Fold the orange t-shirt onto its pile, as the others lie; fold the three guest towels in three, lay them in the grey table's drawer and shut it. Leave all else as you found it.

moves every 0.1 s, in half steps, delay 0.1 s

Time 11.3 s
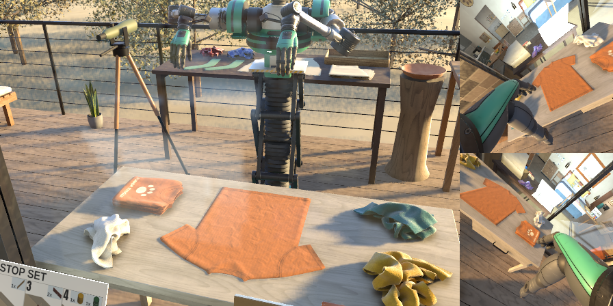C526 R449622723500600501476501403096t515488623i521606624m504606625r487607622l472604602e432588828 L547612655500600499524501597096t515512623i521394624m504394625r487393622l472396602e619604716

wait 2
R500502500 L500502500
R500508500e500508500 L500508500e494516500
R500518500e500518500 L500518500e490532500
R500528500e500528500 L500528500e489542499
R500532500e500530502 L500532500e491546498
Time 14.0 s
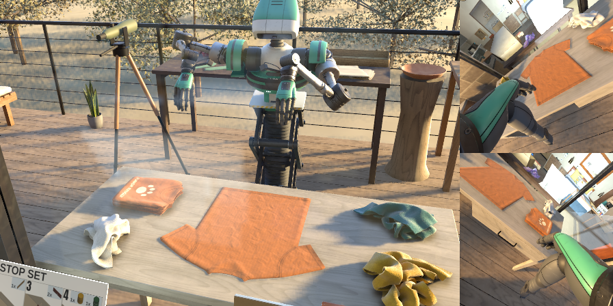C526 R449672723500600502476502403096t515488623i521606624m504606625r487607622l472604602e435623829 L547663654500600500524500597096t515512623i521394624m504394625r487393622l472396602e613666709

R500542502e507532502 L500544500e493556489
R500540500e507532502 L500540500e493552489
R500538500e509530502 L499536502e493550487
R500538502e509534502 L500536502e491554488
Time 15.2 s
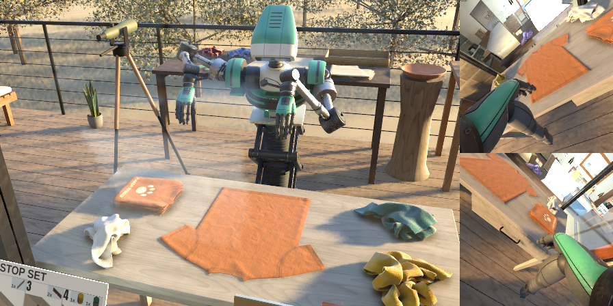C526 R449687724500600501476501403096t515488623i521606624m504606625r487607622l472604602e439637831 L547677655500600499524501597096t515512623i521394624m504394625r487393622l472396602e608688703

hold
hold
L500500500 B503501500
B507501499
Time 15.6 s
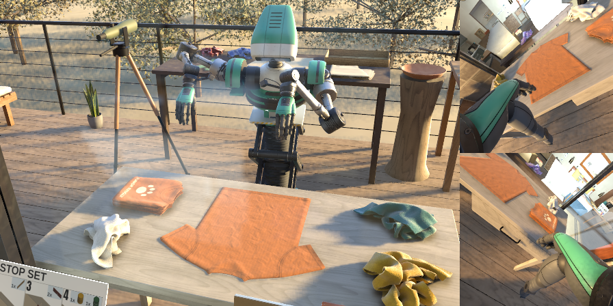C526 R449687723500600501476501403096t515488623i521606624m504606625r487607622l472604602e439637830 L547677655500600499524501597096t515512623i521394624m504394625r487393622l472396602e609688703

B510502499
B514503499
B517504499
B521504498
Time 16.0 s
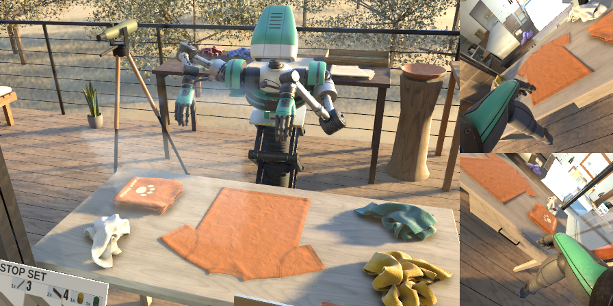C526 R448687718500600501476501403096t515488623i521606624m504606625r487607622l472604602e439637825 L546677649500600499524501597096t515512623i521394624m504394625r487393622l472396602e608688697

B523505498
B526506497
B529507497
B532507497
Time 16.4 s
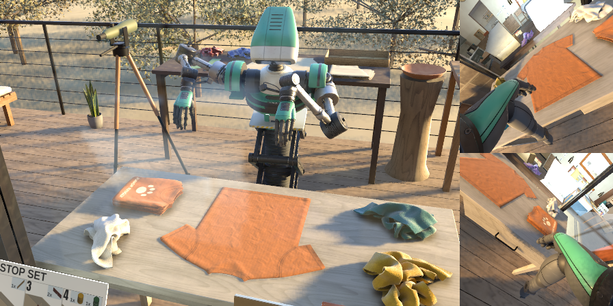C526 R447687708500600501475501403096t515488623i521606624m504606625r487607622l472604602e439637815 L544677638500600499525501597096t515512623i521394624m504394625r487393622l472396602e607688686

B535507497
B537507497
B538508496
B539509496
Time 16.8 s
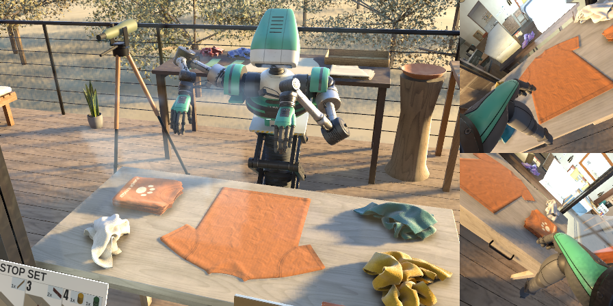C526 R446687692500600501474501403096t515488623i521606624m504606625r487607622l472604602e438637800 L542677622500600499526501597096t515512623i521394624m504394625r487393622l472396602e605688669

B541509496
B542509496
B543509496
B544509496
